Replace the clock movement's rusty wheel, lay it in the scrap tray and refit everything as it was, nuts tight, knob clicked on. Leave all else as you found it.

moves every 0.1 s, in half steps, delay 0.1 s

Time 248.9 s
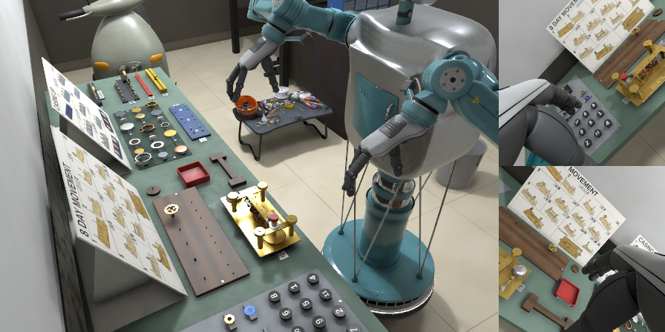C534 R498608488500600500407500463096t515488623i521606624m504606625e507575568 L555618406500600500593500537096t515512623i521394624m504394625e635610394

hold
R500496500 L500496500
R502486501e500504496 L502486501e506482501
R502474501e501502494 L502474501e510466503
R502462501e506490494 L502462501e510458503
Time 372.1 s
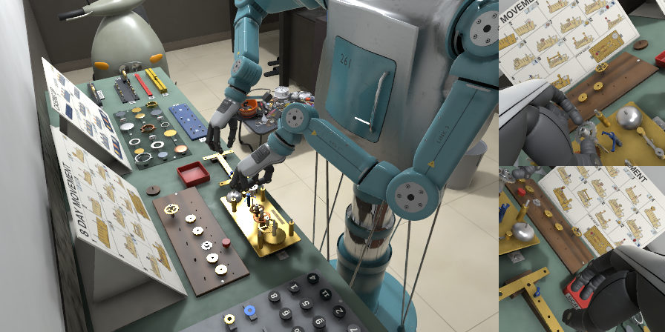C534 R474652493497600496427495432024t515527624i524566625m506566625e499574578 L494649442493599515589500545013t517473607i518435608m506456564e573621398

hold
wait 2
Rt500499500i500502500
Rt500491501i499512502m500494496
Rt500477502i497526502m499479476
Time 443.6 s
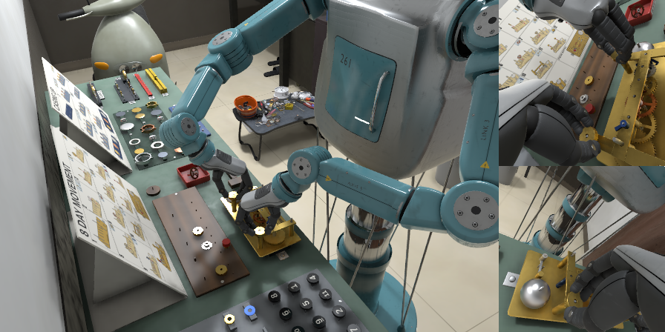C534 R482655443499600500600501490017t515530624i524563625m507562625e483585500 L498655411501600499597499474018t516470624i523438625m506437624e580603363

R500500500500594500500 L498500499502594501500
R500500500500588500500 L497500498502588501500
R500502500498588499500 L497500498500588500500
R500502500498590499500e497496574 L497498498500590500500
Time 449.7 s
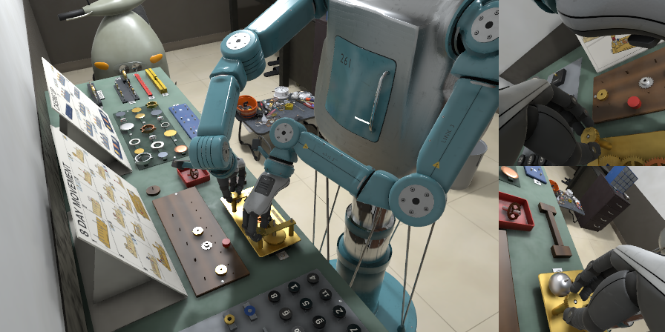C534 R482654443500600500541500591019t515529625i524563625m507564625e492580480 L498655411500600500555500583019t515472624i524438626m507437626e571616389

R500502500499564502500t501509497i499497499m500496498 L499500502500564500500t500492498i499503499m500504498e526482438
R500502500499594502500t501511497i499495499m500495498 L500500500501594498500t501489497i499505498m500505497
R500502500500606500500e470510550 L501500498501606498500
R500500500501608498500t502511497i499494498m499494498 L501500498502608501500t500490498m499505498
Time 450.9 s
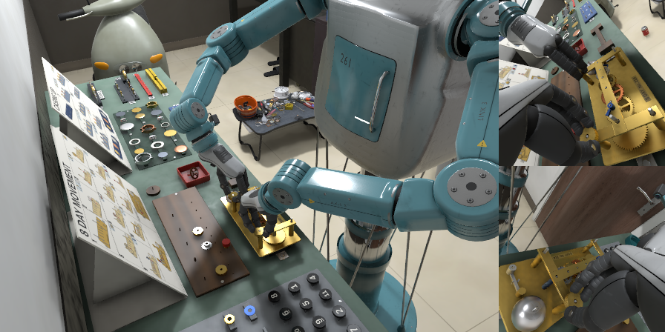C534 R482655443499600500574501433016t515531624i524563625m506562625e481588522 L498655411501600500563499422017t516470624i523439625m506438625e571588356

R500502500500590500500 L497500498502590501500t498491498i499505499
R500502500500586500500e513510548 L498498499503588499500
R500502500498584499500 L497500501500586500500
R500502500498588499500 L497500501498588499500
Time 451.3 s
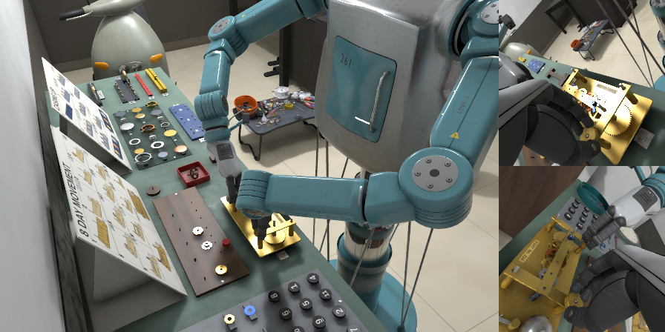C534 R482655443499600501520501402016t515531624i524562625m506562625e481588534 L498655411500600500504500400017t517470624i523438625m506438625e559587363

R500502500500594500500 L497500501498594499500
R498502499500600500500 L497500501498600499500t497491497e422480580
R498500499500606500500 L497500501500606500500
R498500499500610500500 L497500501500608500500
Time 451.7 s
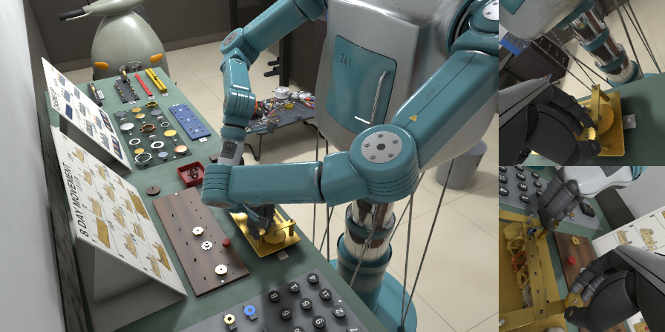C534 R482655443500600500455500411016t515531624i524562625m506562625e489599537 L498655411500600500441500419017t516470624i523438625m506438625e545585377

R498500499502612501500 L498500503498608499500
R498500499502610501500e553550413 L498498503497610501500
R498500499502610501500 L499498502497610501500
R500500500502586501500 L499500502498586499500e486484524
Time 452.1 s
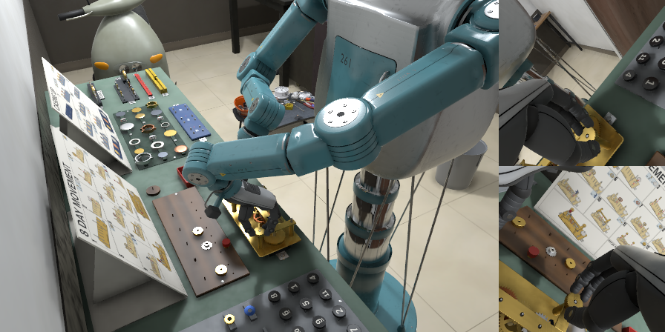C534 R482655443501600499405500469016t515531624i524562625m506562625e501612524 L498655411500600501401500485017t516470624i523438625m506438625e535582393

R500500500502544501500t502512497m501497499 L501500503498544499500
R500500500503514499500
Lt497495498i500503499m501504499
Lt497494498i500504499
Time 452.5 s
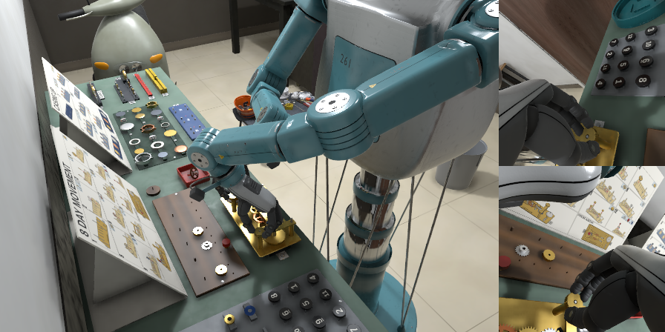C534 R482655443500600499400500508016t514530624i524562625m506562625e507615514 L498655411500600500403500524017t515470624i523439625m506438625e533580395

Rt502509498i499496499m500497499 Lt498494499i500503499
R500500500500498500500t500503500i500499500m500499500 Lt500498500i500501500m499501500
R500500500500496500500t500499500i500501500m500501500 L499500502500498500500t501500500i499499500m499500500
R500500500500496500500t500499500i500501500m500501500 L499500502500496500500t501501500i499498500m499499500
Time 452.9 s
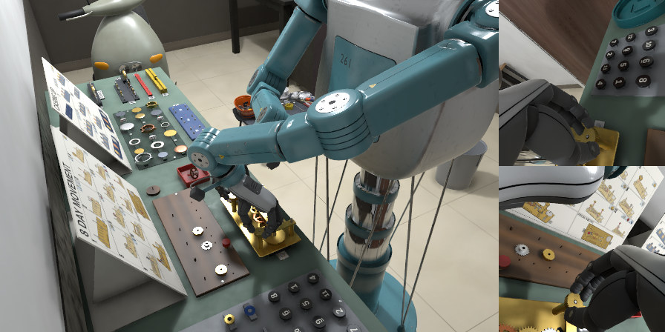C534 R482655443500600500400500508017t514530624i524562625m507562625e506615514 L498655411500600500403500524018t514471624i524439625m507437626e533580395

R500502500500488500500t500498500i500502500m500502500 L501500503500488500500t500502500i499498500m500498499
R500502500500454500500t500498500i500502500m500503500e473486542 L501500503500452500500t500502500i500497500m500498499
R500502500500416500500t500496500i500504500m500504500 L500500500500414500500t500503500i500497500m500497500
R499500502500396500500t500497500i500503500 L498500499500396500500t500502500i500497500m500497500
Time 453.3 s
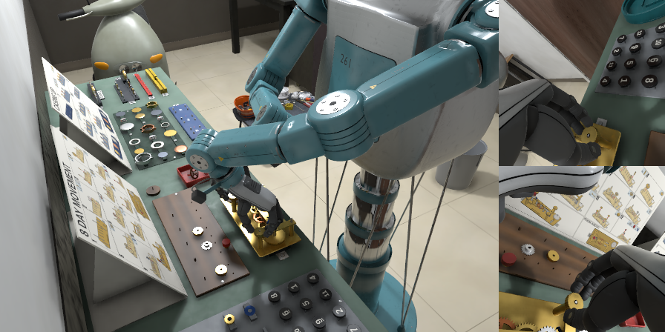C534 R482655442500600500400500493022t514528625i524564625m506565625e504614518 L498655411500600500400500508022t515473624i523436625m506435625e534580395

R499500502500390500500e445446583 L499500497500392500500t500501500
R500500500501390498500t501500500i500501500m500501500 L500500500500392500500i500498500m500498500
R502500501499392497500t501500500i500501500m500501500 L500500500500392500500m500497500e558514413
R502500501499396497500 L501500498500398500500m500499500
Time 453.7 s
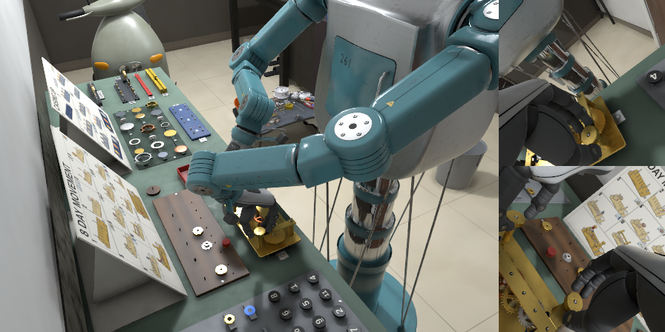C534 R482655443499600501434500425027t514525624i524567625m507568625e493604534 L498655411500600500423500436027t515474624i523433625m506433625e540584383

R500498500498402499500i500501500 L503500499501404498500t500501500
R498498499498408499500 L503500499502410501500i501499500
R497498501499416497500 L501500498502414501500e568506440
R497498501499418497500e471460461 L500500500500418500500
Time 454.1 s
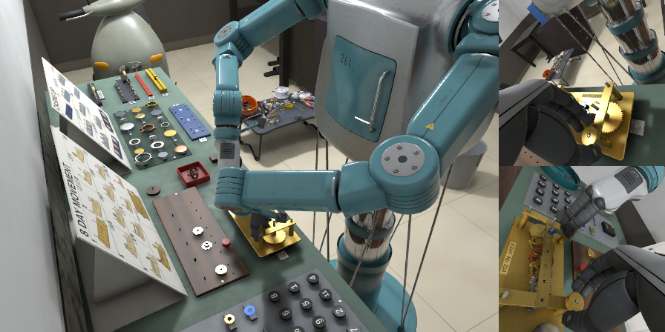C534 R482655443499600501500501400028t515525624i524568625m507569625e483590537 L498655411500600500484500401028t515475624i523432625m506431625e555587367

R498500499499416497500 L500500500500416500500
R499500497498412499500 L502502501500412500500
R502498497498410499500 L502502501502412501500e556510476
R501498498498410499500 L502500501502414501500e555532492
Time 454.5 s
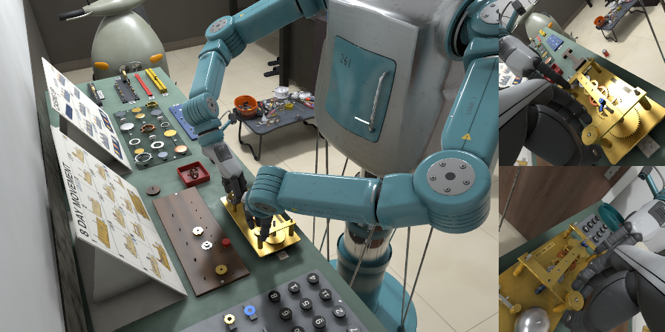C534 R482655443500600501557501418028t515525624i524569625m507569625e479586527 L498655411500600499545499411029t515475624i524431625m506431625e567587357

R500498500500410500500 L502500501503412499500
R500498500500408500500 L500500500500406500500
R501500498500404500500 L497498501499402502500
R500502500500398500500 L497498501499396502500
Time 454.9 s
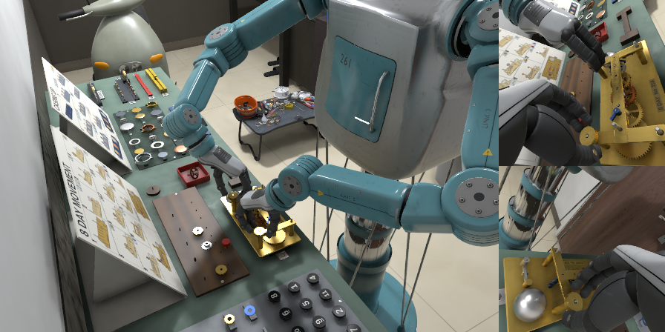C534 R482655443500600500596499471028t515525624i524569625m507569625e481585509 L498655411501600500589499455029t515475624i524431625m506431625e577595358

R500500500501392503500e535478393 L497500498500392500500
R500500500501390503500 L497500498500390500500
R497500501501392503500 L498502499497390501500
R497500501501392503500 L500502500497390501500
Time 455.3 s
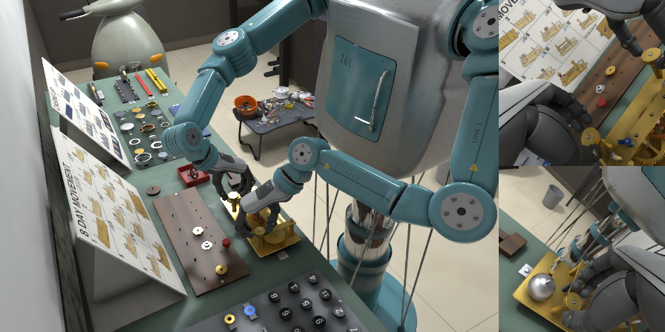C534 R482655443501600499589500545028t515525624i524569625m507569625e488582487 L498654411500600501595499530029t515475624i524431625m506431625e578608371

R497500501501396503500 L502500501498396499500e454534597
R500502500502430501500 L503502502497430498500
R500502500500472500500 L502502501497472498500
hold
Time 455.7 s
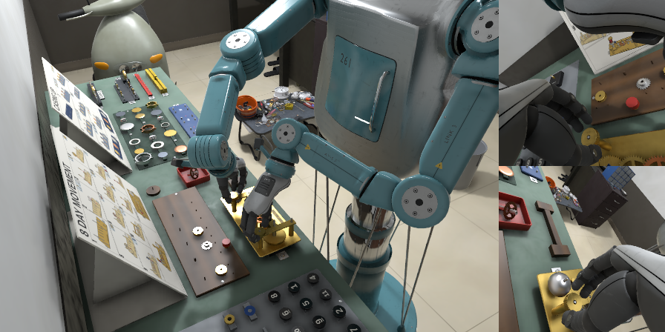C534 R482655443500600500541500591028t515525624i524569625m507569625e492580480 L498654411499600501555500584029t515475624i524431625m506431625e571616389

hold
hold
R500500500500502500500t500506500i500496500m500495500 Lt500496500i500505500m500504500
R500500500500504500500 L499500502500502500500
R500500500500504500500i500496500m500495500 L499500502500504500500t500496500i500505500m500504500
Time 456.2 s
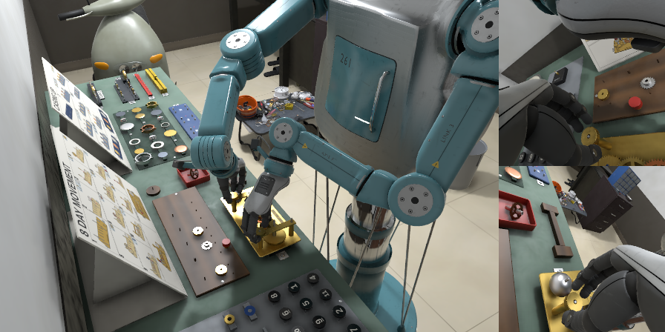C534 R482655443500600500539500592027t515526625i524568625m507568625e492580480 L498655411500600500553500585028t515475624i524432625m506432625e570616389

R500500500500504500500t500500499i500496500m500495500 L500500500500506500500t500496500i500505500m500504500
R500500500500504500500t500501499i500498500m500499500 Lt500501500i500501500m500502500
R500502500500512500500t501506499m500499499 L500500500500510500500t500497499i499501499
R500502500500546500500t501511498i499498499m500498498 L500502500501546498500t501492498i499503499m500502499
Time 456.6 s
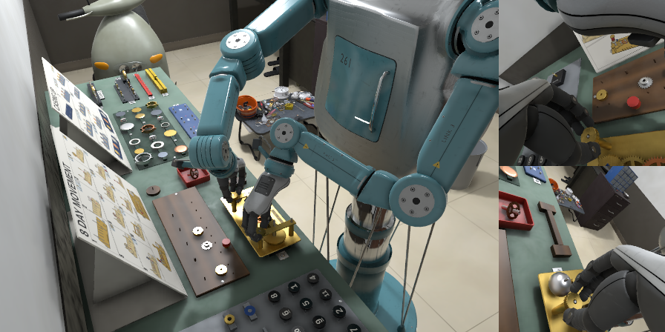C534 R482655443500600500542500591020t515528624i524563625m507563626e492580480 L498655411500600500555500583020t515472624i524437626m506437625e571616389

R500500500502584501500t501512497i499497499m500496498 L500502500501586498500t501489497i499505498m500503498e535474417
R499500502502604501500t501510498i499498499 L500500500500604500500t500491498i499504499
R499500502500608500500t502510497i499497499e463512567 L500500500502608501500t500491498
R501500503498608499500t502511497i499496499m499495498 L500500500502610501500
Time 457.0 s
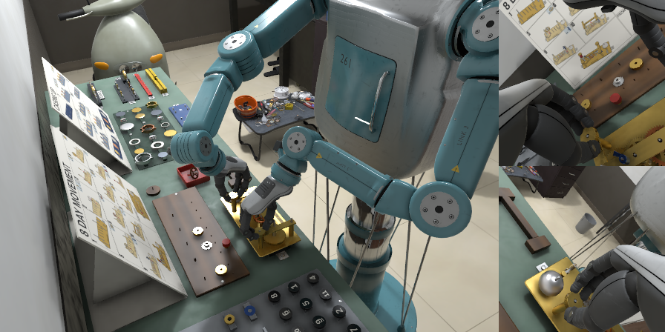C534 R482655442499600500581500559018t514530624i524563625m507563625e490582484 L498655411501600500589500545017t516470624i524438625m506438624e576612375

R502500501498608499500 L500498500502610501500t499490497i500505499m500504499
R500500500501606498500e470516606 L500500500501606498500
R500500500501602498500 L500500500501600498500
R502500501498596499500 L500500500503594499500
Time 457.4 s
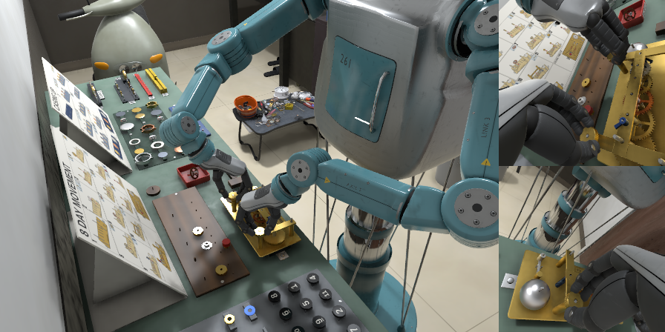C534 R482655443499600501599501485017t515531624i523563625m506563625e482586504 L498655411501600499595499469017t516469624i524439625m506437624e578598360

R502500501497590501500t501507498i500498499m500497499 L498500499503588499500e451444486
R500500500498588499500 L498500499502588501500
R500500500500588500500e497496574 L498500499502588501500
R500502500500590500500 L497498501500590500500
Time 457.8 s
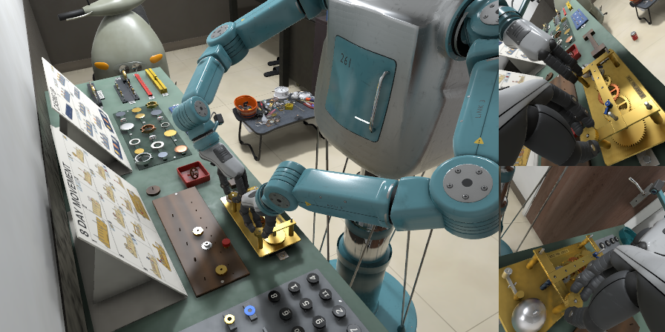C534 R482655443499600500568501426018t515530624i524563625m506563625e481588524 L498655411500600499556499417017t516469624i524439625m506437624e569587356

R500500500498588499500t502509498i499497499m500496499e510506553 L497498501500590500500
R500500500498586499500t502510497i499496499m500495498 L499498502501588498500
R501500498500586500500t502509498 L499500502501586498500
R501502498500592500500t502510497 L499500502500592500500
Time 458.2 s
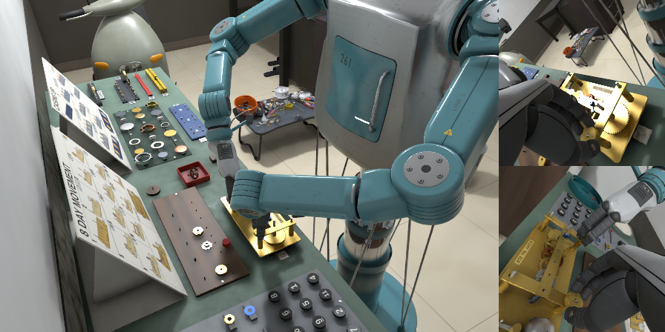C534 R482655443500600501511501401018t514531624i524563625m506564625e482589536 L498655411500600500495500400016t516469623i524438625m506437625e557587364

R498500499500598500500t502511497m500494498 L499500502500598500500
R497500498499604502500 L499500502498604499500t497491498
R496500499499608502500 L501500503498608499500e434476588
R496500499499612502500 L501498503497610501500
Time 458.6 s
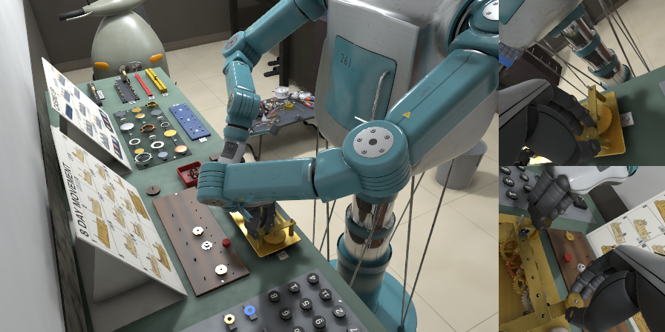C534 R482655443501600500445501416017t513531624i523562624m507564625e491601536 L498655411500600501432501426016t517469623i525438625m506438625e543585380

R497500501502612501500 L501498503497610501500
R498500499502610501500t506511497e555544407 L502500501498610499500
R501500498502600501500 L501500503498602499500t494491497
R502500497502562501500 L501500503498564499500
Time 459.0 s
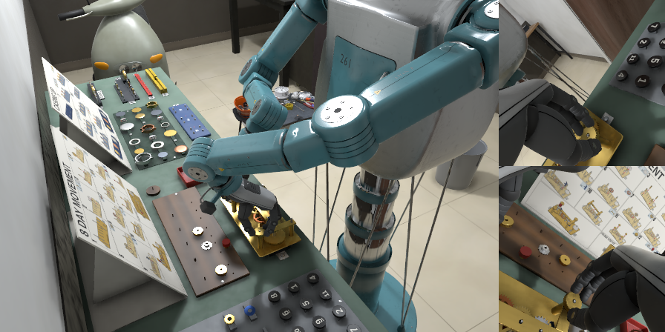C534 R482655443501600499402500481015t510531623i523562625m507561624e502613522 L498655411500600501400500496016t518469624i524438625m506438625e534581393

Rt510510498m499498499
hold
Lt492492497
Rt511509498i499496499
